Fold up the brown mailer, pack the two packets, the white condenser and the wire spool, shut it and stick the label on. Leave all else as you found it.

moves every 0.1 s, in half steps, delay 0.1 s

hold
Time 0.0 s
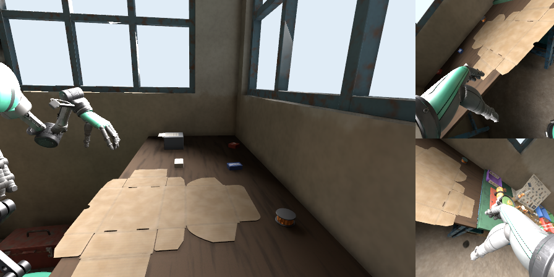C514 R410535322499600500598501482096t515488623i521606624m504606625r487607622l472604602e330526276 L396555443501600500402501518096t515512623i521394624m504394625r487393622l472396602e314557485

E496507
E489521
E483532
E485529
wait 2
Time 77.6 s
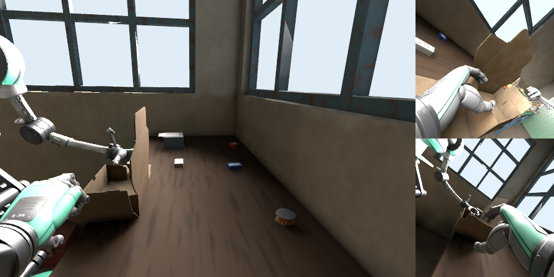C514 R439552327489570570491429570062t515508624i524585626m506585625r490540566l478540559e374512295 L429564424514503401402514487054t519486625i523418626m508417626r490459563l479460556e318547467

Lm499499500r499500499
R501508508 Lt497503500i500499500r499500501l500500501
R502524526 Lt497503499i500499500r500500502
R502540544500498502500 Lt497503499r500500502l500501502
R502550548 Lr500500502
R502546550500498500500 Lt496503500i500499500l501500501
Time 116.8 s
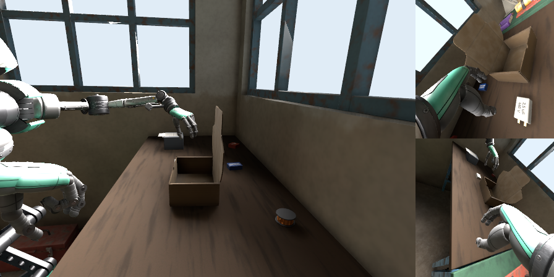C514 R438551323506599516542483589040t515519624i523574625m506575625r490540566l479539560e354536264 L481547469532594488431532565075t514498625i524409626m506409625r490460566l479461559e369522500

L486490545481470507500
L489492535486478505500
L495496518492490501500
hold
hold
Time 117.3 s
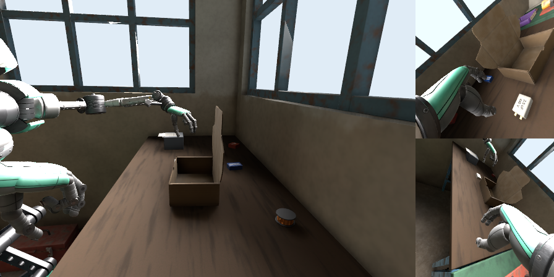C514 R437551323506599516542483589040t515519624i523574625m506575625r490540566l479539560e354536264 L478546477531593481420536547075t514498625i524409626m506409625r490460566l479461559e362521504

hold
L500498500 B501501500
B505502500
B511504500
B517507500
B522510500
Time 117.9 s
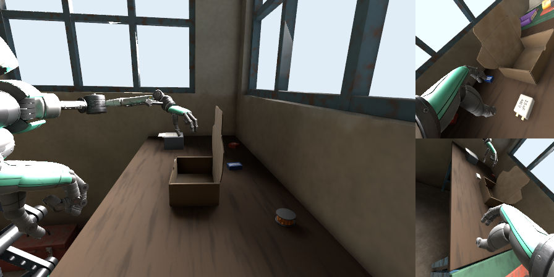C514 R439551324506599516542483589040t515519624i523574625m506575625r490540566l479539560e356536265 L480545478532593482420537547075t514498625i524409626m506409625r490460566l479461559e364522505

B526512500
B530513500
B534514500
B536515500
B538516499
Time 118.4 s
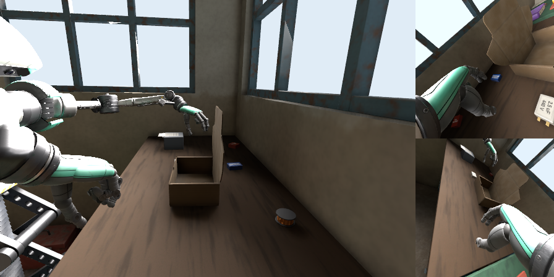C514 R453551331506599516542483589040t515519624i523574625m506575625r490540566l479539560e370536273 L493545485531593482420537547075t514498625i524409626m506409625r490460566l479461559e378522513

B539517499
B540517500
B538517500
B536516500
B534515500
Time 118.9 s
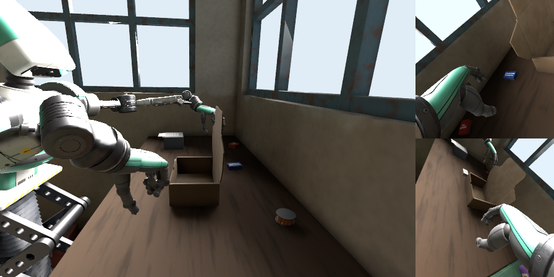C514 R473551342506599516542483589040t515519624i523574625m506575625r490540566l479539560e389536283 L513546495531593481420536547075t514498625i524409626m506409625r490460566l479461559e398522523

B531513500
B527511500
B522509500
B517507500
B511505500
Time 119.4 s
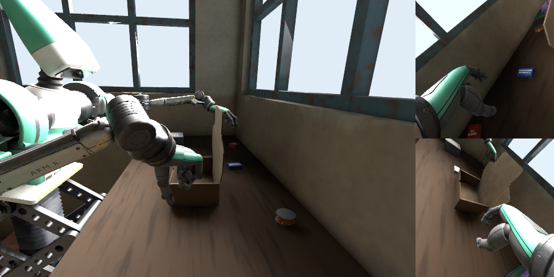C514 R487552349505599516542483589040t515519624i523574625m506575625r490540566l479539560e404536291 L528546503531593481420536547075t514498625i524409626m506409625r490460566l479461559e412522530

B505503500
hold
hold
hold
hold
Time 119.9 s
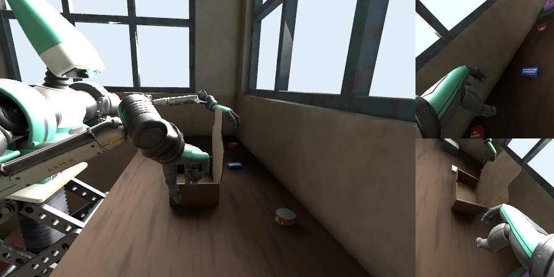C514 R490551351506599516542483589040t515519624i523574625m506575625r490540566l479539560e406536292 L531545504531593481420536547075t514498625i524409626m506409625r490460566l479461559e415522532

hold
hold
hold
L510502527514502499500t501502500i500498500m500498500
L522508552528504500500
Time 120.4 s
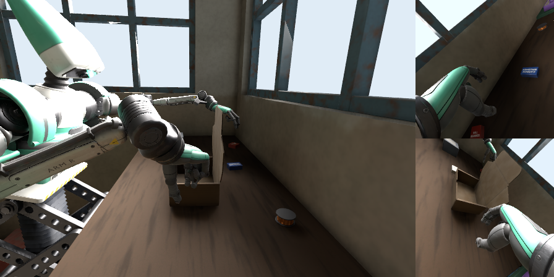C514 R490551351506599516542483589040t515519624i523574625m506575625r490540566l479539560e406536292 L531546504531593481420536547075t514498625i524409626m506409625r490460566l479461559e415522532

L527510564534504501500
L527510564536504499500
L527510566536504499500
L527510566536506499500
L527514568534506501500
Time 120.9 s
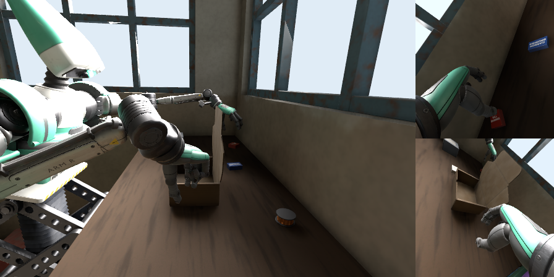C514 R490551351506599516542483589040t515519624i523574625m506575625r490540566l479539560e406536292 L537548521531595507421522558078t515500625i524407626m506407625r490460566l479461559e423519527

L527516566534504499500
L523524558532502499500
L519534544528502498500
L510550527516502499500
L503560512
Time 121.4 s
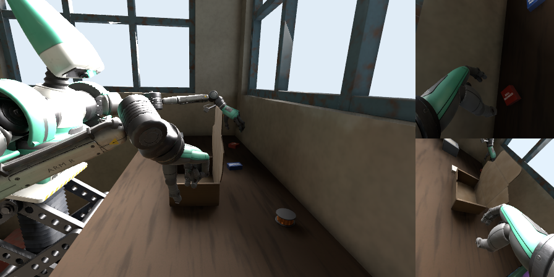C514 R490551351506599516542483589040t515519624i523574625m506575625r490540566l479539560e406536292 L544554537532589533424504564078t515500625i524407626m506407625r490460566l479461559e431518518

L502542504
L500516500
hold
hold
L498534502t500498500i499501500m500503500
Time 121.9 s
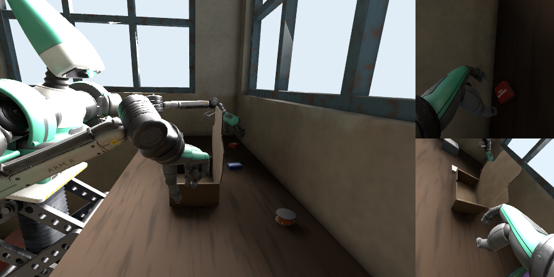C514 R490551351506599516542483589040t515519624i523574625m506575625r490540566l479539560e406536292 L544563539532588535424502565078t515500625i524407626m506407625r490460566l479461559e432522517

L500570504t500496500i499503500m500505500
L500580502t500496500
L500562500t500496500i500503500m500505500
L498540498t500496500i500503500m500505500
L498522500t500496500i500503500m500505500
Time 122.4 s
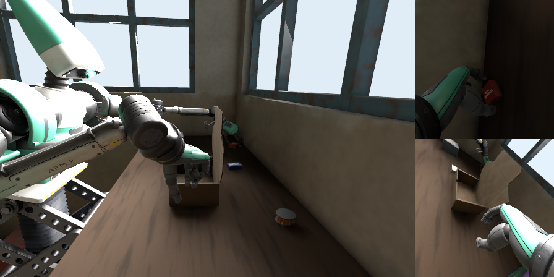C514 R490552351506599516542483589040t515519624i523574625m506575625r490540566l479539560e406536292 L544577540532588535424502565070t515496625i523410626m506412625r490460566l479461559e433528515

L498510500502500500500t499496500i500504500m500505500
Lt499496500i501504500m500505500
L500508502t500496500m500505500
Lt500496500i502504500m500505500
Lt500496500i501505500m500505500
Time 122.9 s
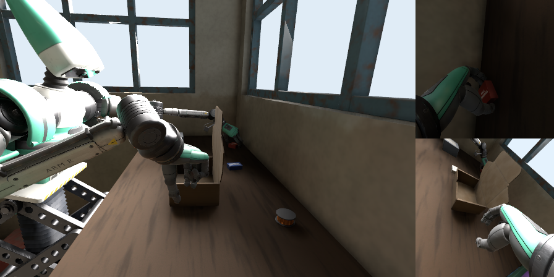C514 R490551351506599516542483589040t515519624i523574625m506575625r490540566l479539560e406536292 L544578539533588535424503565059t515490625i522412625m506420625r490460566l479461559e433529515

Lt500496500m500505500
L498506504t500496500i501505500m500505500
L498504504t500501500m501500500
L498496504i501506500
L498482504
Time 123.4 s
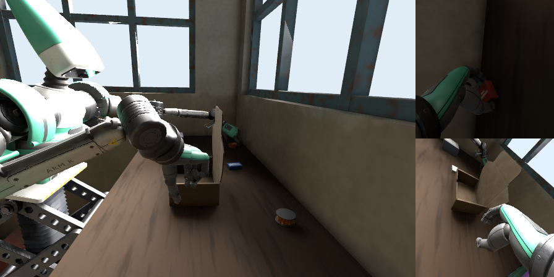C514 R490552351506599516542483589040t515519624i523574625m506575625r490540566l479539560e406536292 L545578539533588535424503565054t515487625i522413625m506425626r490460566l479461559e433529515

L498458504i501505500
L500436500i501505500
L500424498i500505500
L500426498i500505500
L498452500i500505500
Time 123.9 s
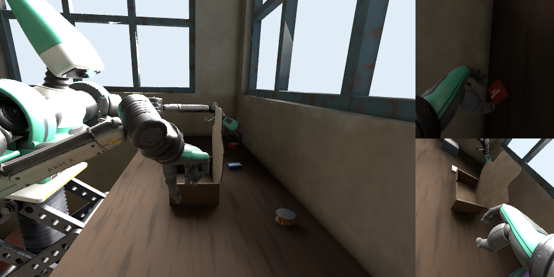C514 R490551351506599516542483589040t515519624i523574625m506575625r490540566l479539560e406536292 L544567539532588535424502565051t515488625i524422625m507424625r490460566l479461559e432524517

L498482502i500504500
L500498502i500504500
Li500504500
Li500504500
Li500504500
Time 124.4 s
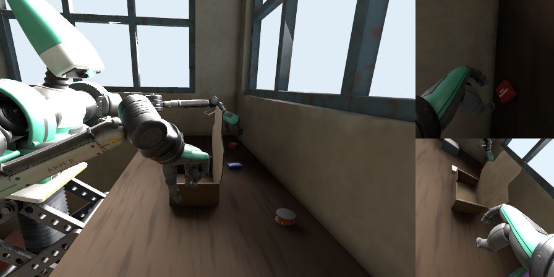C514 R490551351506599516542483589040t515519624i523574625m506575625r490540566l479539560e406536292 L544561540532588535424502565048t515488625i524428625m507424625r490460566l479461559e432521517

Li500504500
Li500504500
Li500504500
Li500504500
Li500504500
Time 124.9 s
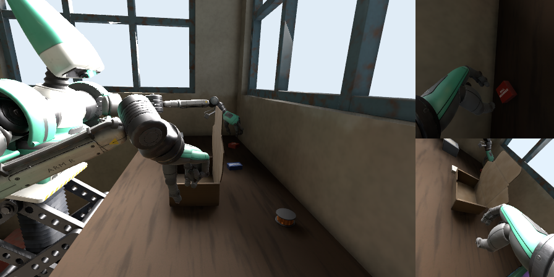C514 R490551351506599516542483589040t515519624i523574625m506575625r490540566l479539560e406536292 L544561540532588535424502565044t515488625i524435625m507424625r490460566l479461559e432521517

Li500504500
Li500504500
Li500504500
Li500505500
Li500505500
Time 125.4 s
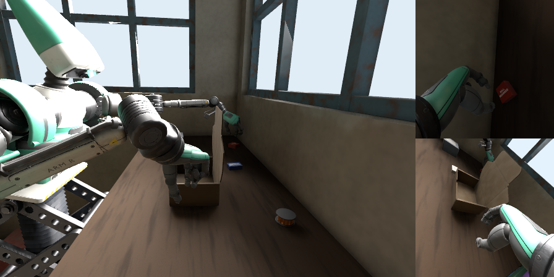C514 R490551351506599516542483589040t515519624i523574625m506575625r490540566l479539560e406536292 L544561540532588535424502565041t515488625i524441625m507424625r490460566l479461559e432521517

Li500505500
Li500505500
Lt500497500
Lt500491499i499502499m499503499r500500499
Lt500494500i500502500m499504500
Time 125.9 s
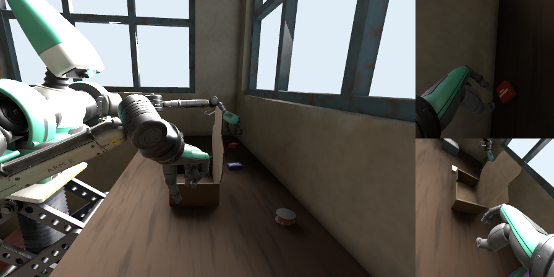C514 R490551351506599516542483589040t515519624i523574625m506575625r490540566l479539560e406536292 L544561540532588535424502565037t515487625i524448625m507424625r490460566l479461559e432521517

Lt500493500m500505500
Lt500494500m500504500
Lt500494500m500505500
Lt500494500m500505500
Lt500494500m500505500
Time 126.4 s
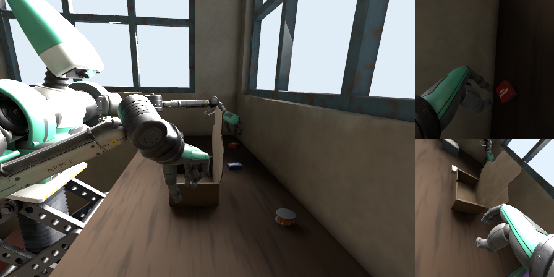C514 R490551351506599516542483589040t515519624i523574625m506575625r490540566l479539560e406536292 L544561540532588535424502565022t515477624i524449626m506431625r490460566l479461559e432521517

Lt500494500m500505500
Lt500494500m500505500
Lt500495500m500505500
Lt500495500m500505500
Lt500495500m500505500
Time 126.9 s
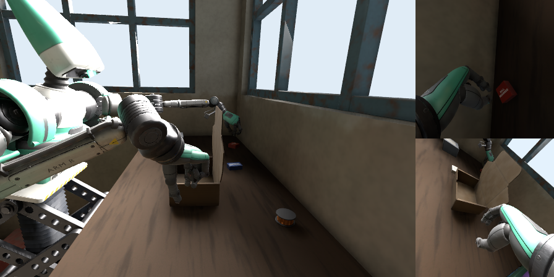C514 R490551351506599516542483589040t515519624i523574625m506575625r490540566l479539560e406536292 L544561540532588535424502565010t515468624i524449626m506439625r490460566l479461559e432521517

Lt500495500m500505500
Lt500495500m500505500
Lt499500500i500496500m500499500
L498502500500498500500t499507500i500487500m500493500
L496506500t500513500i501482501m500486500
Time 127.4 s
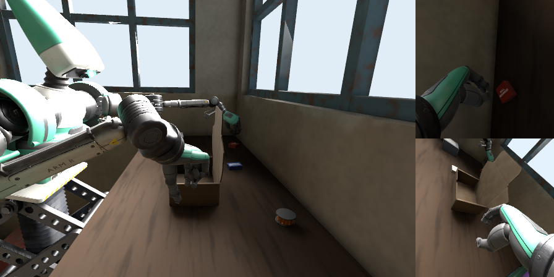C514 R490551351506599516542483589040t515519624i523574625m506575625r490540566l479539560e406536292 L544561540532588535424502564003t515463624i524448625m506443625r490460566l479461559e432521517

L496510502500498500500t500517500i500482500m500483500
L498510500t500518500i500481500m500482500
L500510500t500519500i499481499m500482500
L500510500t500515500i500483500m500485500
L500508500m500491500
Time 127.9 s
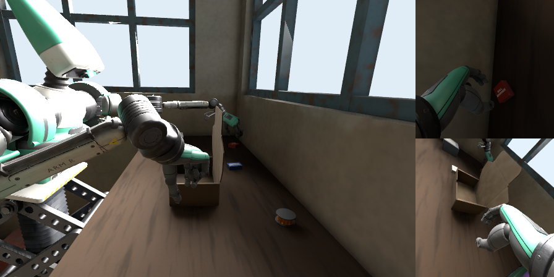C514 R490551351506599516542483589040t515519624i523574625m506575625r490540566l479539560e406536292 L544564540532588536423502563055t515488625i524419626m506418625r490460566l479461559e431522518

L498508500i500496500
L498508500
L500510500
L500510500
L500508500
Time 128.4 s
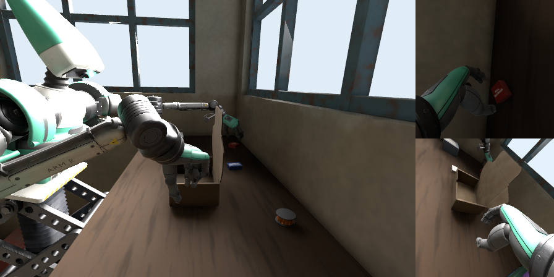C514 R490551351506599516542483589040t515519624i523574625m506575625r490540566l479539560e406536292 L544566540532588536423502563068t515494625i524412626m506412625r490460566l479461559e431523518

L500508500
L500508500
L498510500
L498510500
L500508500
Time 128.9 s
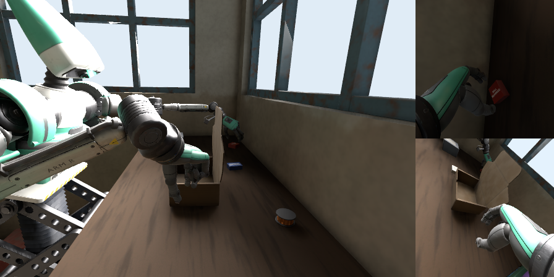C514 R490551351506599516542483589040t515519624i523574625m506575625r490540566l479539560e406536292 L544569540532588536423502563068t515495625i524412626m506412625r490460566l479461559e431524518

L500508500
L500508500
L500508500
L500508500
L500510498
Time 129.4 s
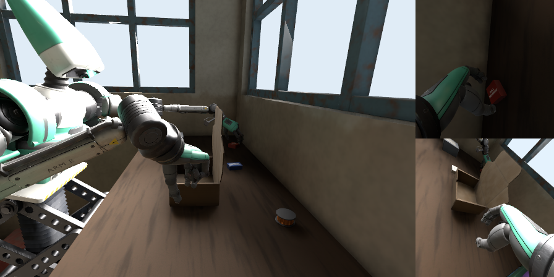C514 R490551351506599516542483589040t515519624i523574625m506575625r490540566l479539560e406536292 L544571540532588536423502563068t515495625i524412626m506412625r490460566l479461559e432525517

L498516500
L498526500
L500530502
L500526500
L500520500
